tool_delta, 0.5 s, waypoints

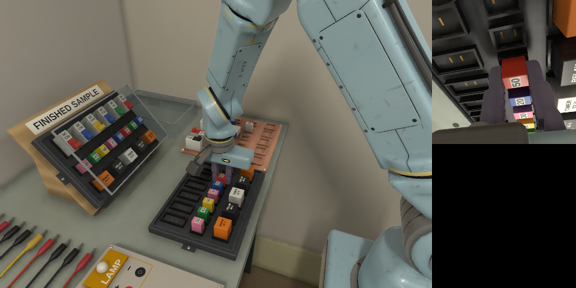R 11 455 523, 0 100 -1, 94 0 -35, 20. Base. Camera 1351, 1 57 82, 100 -1 0

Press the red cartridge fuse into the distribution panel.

R500499498500500500515 B500500500
